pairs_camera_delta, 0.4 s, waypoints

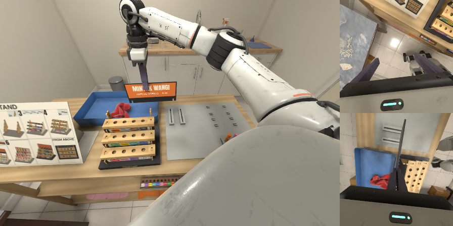R -111 -123 524, 0 71 70, 8 70 -71, 3. L -450 192 146, 0 71 71, 80 -43 43, 128. Base. Head -37 45. Camera 563, 0 -71 -71

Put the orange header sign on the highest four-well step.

R: position x=-110 y=+30 z=-47 rotation rx=+0.2 ry=-0.2 rz=+0.2 grip=-3 | L: position x=+0 y=+0 z=+0 rotation rx=+0.0 ry=+0.0 rz=-0.1 | base forward=+0 left=+0 turn_left=+0.0
